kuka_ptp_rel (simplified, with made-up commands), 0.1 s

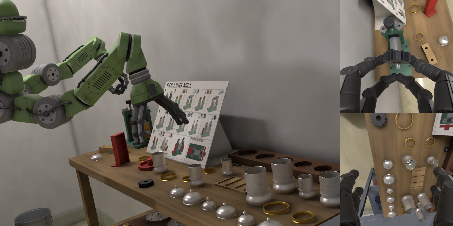R joints 45 -23 88 61 119 149 73, 380 -499 184, 15 -15 -98, 99 1 15, 126, tips 18 -74 147, 18 74 147, -18 74 147, -18 -74 147. L joints 19 21 76 16 99 -153 49, 593 237 250, 8 -53 -85, -98 12 -17, 37, tips 19 27 146, 18 -26 146, -18 -4 146, -18 7 146. Torso joints 711. Base. Camera -187 -1583 430, 48 86 -16, 85 -50 -17

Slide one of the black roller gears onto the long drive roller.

L: PTP_REL {A1 1.20, A2 1.87, A3 -4.45, A4 0.26, A5 -0.98, A6 2.08, A7 -1.65}
L: GRIP(22.1)
